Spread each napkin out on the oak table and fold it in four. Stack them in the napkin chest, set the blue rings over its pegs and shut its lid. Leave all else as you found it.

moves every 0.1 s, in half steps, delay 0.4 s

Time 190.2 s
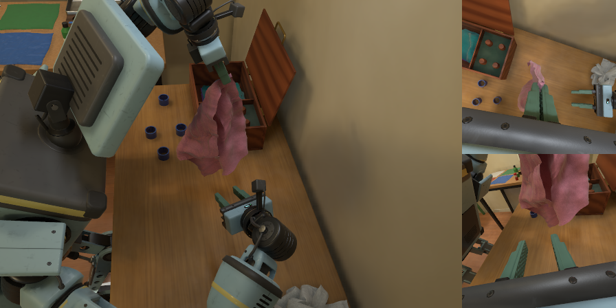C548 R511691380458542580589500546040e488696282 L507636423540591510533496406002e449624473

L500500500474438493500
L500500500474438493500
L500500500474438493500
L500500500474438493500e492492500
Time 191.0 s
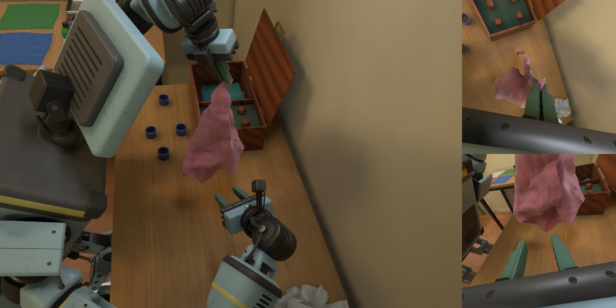C548 R511691380458542580589500546040e488696282 L507636423539591510589465471002e447622473

L500500500474438493500
L500500500474438493500
L500500500474438493500
L500500500474438493500
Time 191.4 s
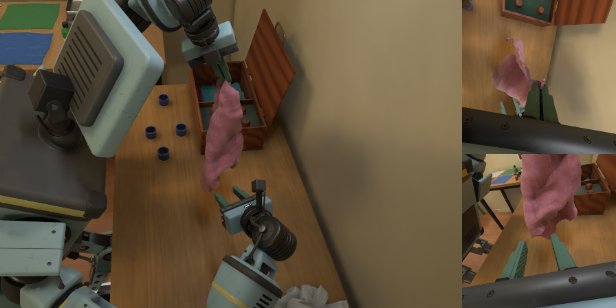C548 R511691380458542580589500546040e488696282 L507636423540591510587459529002e446621473

L500500500472438493500
L500500500472438493500
L500500500474438493500
L500500500474440493500
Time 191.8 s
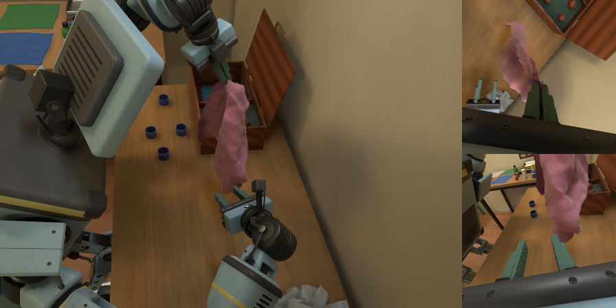C548 R511691380458542580589500546040e488696282 L507636423540591511564464568002e445621473

L500500500474438493500e504504500
L500500500474438493500
L500500500472438493500
L500500500472438493500
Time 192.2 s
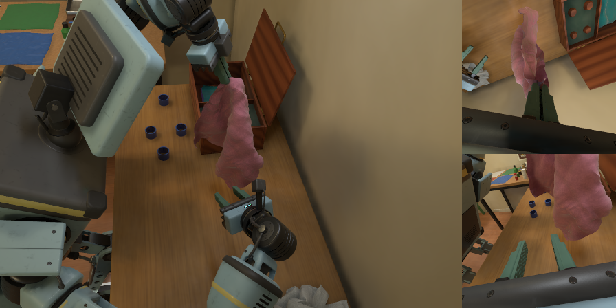C548 R511691380458542580589500546040e488696282 L507636423540591511523479595002e444620473

L500500500474438493500
L500500500474438493500e504502498
L500500500474442493500
L500500500476446495500
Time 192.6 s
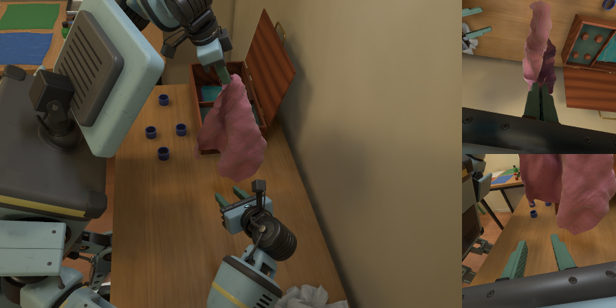C548 R511691380458542580589500546040e488696282 L507636423540591510476500597002e445620473

L500500500480454495500
L500500500484462495500
L500500500488468495500
L500500500490474498500e504502500
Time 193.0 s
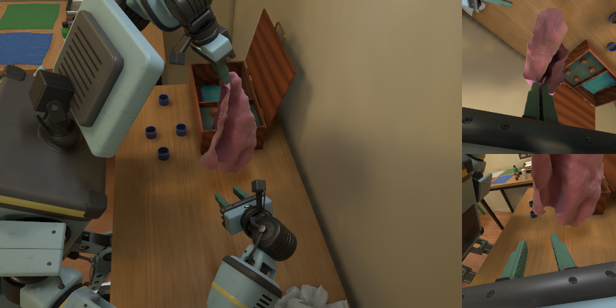C548 R511691380458542580589500546040e488696282 L507636423539591510433521571002e445621473

L500500500492480498500
L500500500494486498500
L500500500496492500500
hold
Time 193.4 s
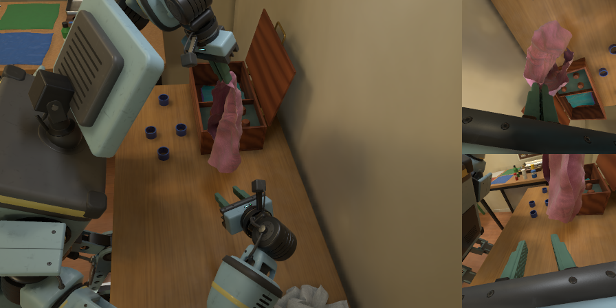C548 R511691380458542580589500546040e488696282 L507636423540591511419529551002e445620473

hold
hold
hold
hold
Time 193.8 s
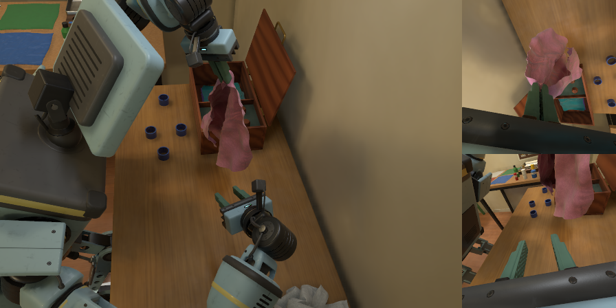C548 R511691380458542580589500546040e488696282 L507636423539591510415532542002e445620473

hold
hold
hold
hold
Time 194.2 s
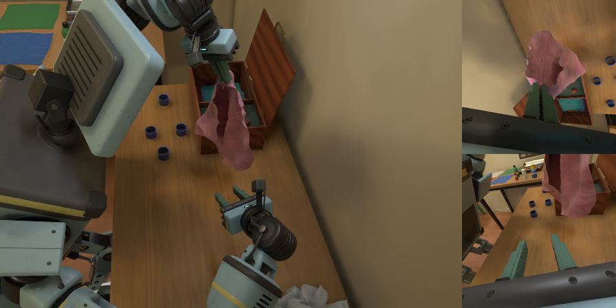C548 R511691380458542580589500546040e488696282 L507636423539591510415532542002e445620473

hold
hold
hold
hold
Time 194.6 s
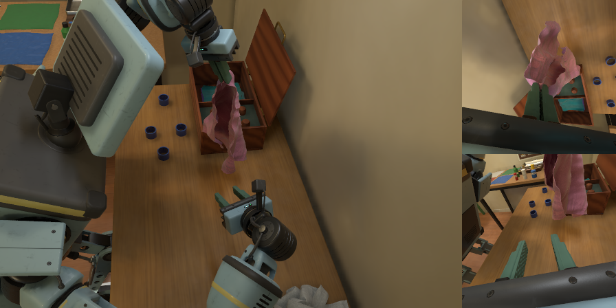C548 R511691380458542580589500546040e488696282 L507636423539591510415531543002e445620473

hold
hold
hold
hold
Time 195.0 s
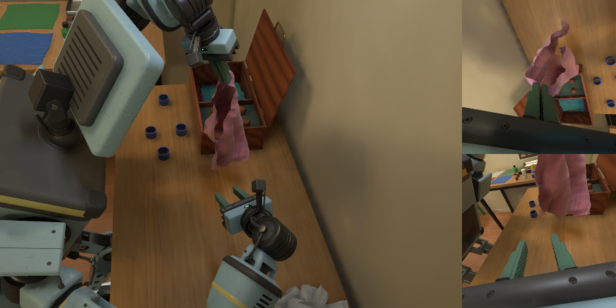C548 R511691380458542580589500546040e488696282 L507636423539591510415531543002e445620473

hold
hold
hold
hold
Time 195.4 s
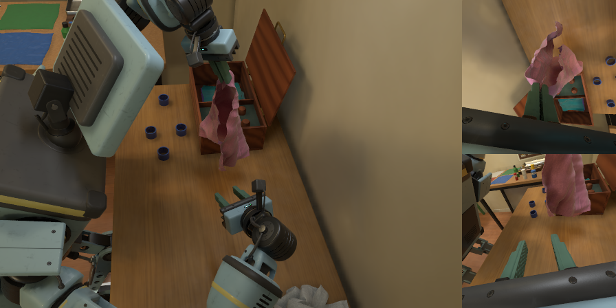C548 R511691380458542580589500546040e488696282 L507636423539591510415531543002e445620473

hold
hold
hold
hold
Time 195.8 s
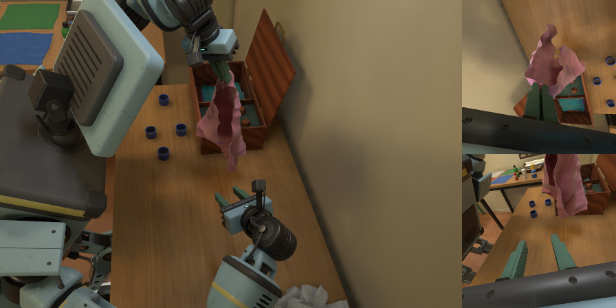C548 R511691380458542580589500546040e488696282 L507636423539591510415531543002e445620473

hold
hold
hold
hold
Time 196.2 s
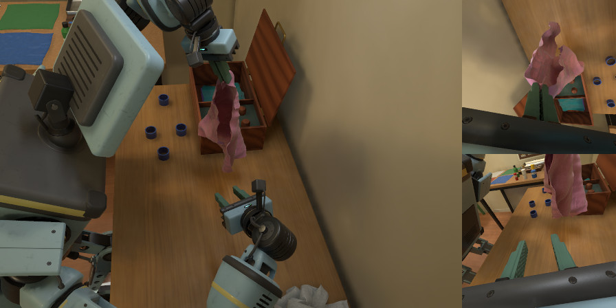C548 R511691380458542580589500546040e488696282 L507636423539591510415531543002e445620473

hold
hold
hold
hold
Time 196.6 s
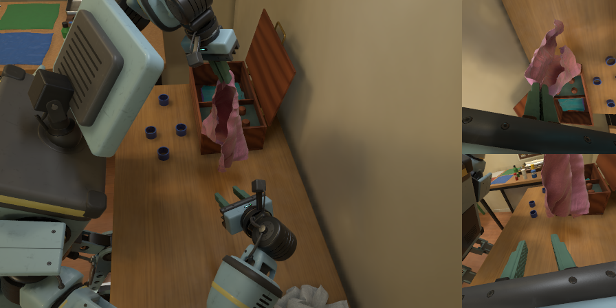C548 R511691380458542580589500546040e488696282 L507636423539591510415531543002e445620473

hold
hold
hold
hold
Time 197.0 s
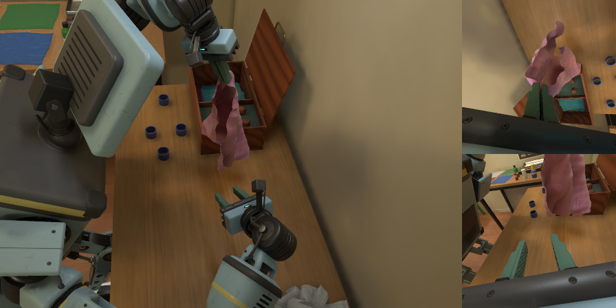C548 R511691380458542580589500546040e488696282 L507636423539591510415531543002e445620473

hold
hold
hold
hold
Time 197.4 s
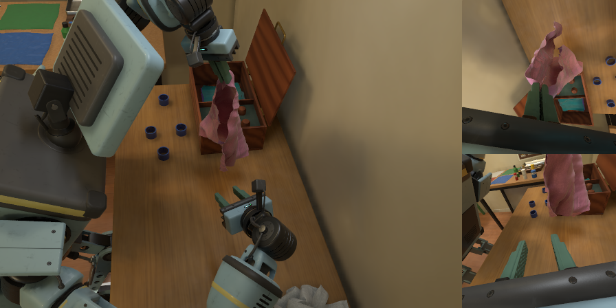C548 R511691380458542580589500546040e488696282 L507636423539591510415531543002e445620473

hold
hold
hold
hold
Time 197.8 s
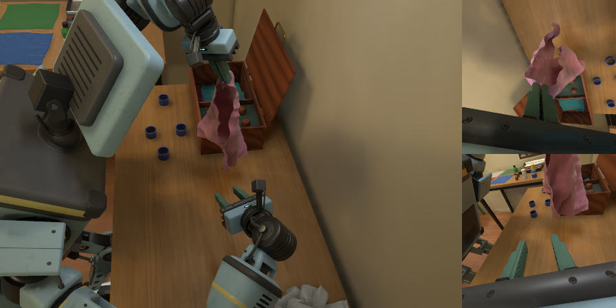C548 R511691380458542580589500546040e488696282 L507636423539591510415531543002e445620473

hold
hold
hold
hold
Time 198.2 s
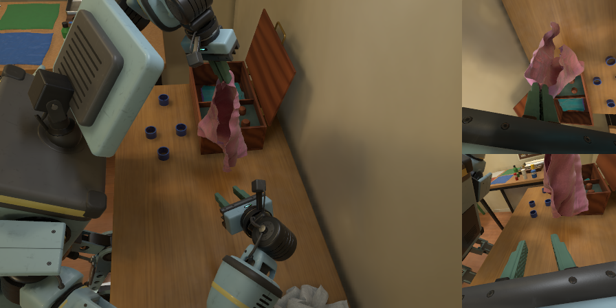C548 R511691380458542580589500546040e488696282 L507636423539591510415531543002e445620473

hold
hold
hold
hold
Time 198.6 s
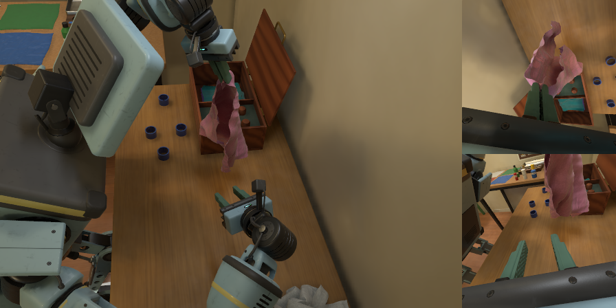C548 R511691380458542580589500546040e488696282 L507636423539591510415531543002e445620473

hold
hold
hold
hold
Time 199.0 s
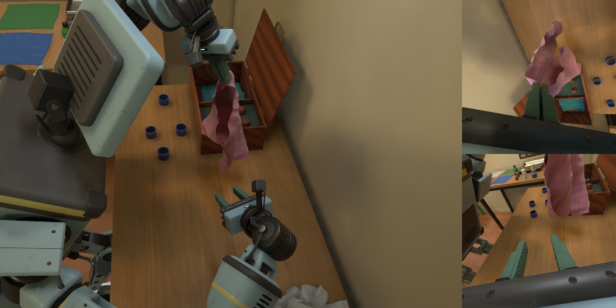C548 R511691380458542580589500546040e488696282 L507636423539591510415531543002e445620473

hold
hold
hold
hold
hold
